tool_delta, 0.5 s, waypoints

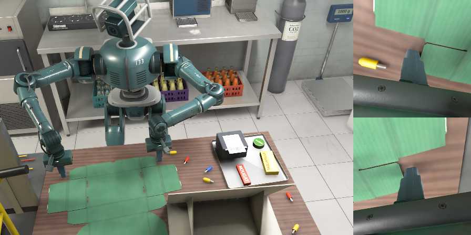R -497 1108 939, 1 100 0, -98 1 -21, 0. L -83 1112 1035, 0 100 0, -98 1 -21, 0. Base. Camera 1132, 0 64 77, 100 0 0

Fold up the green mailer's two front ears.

R501498517500500500501 L502499517500500500501 B500500500
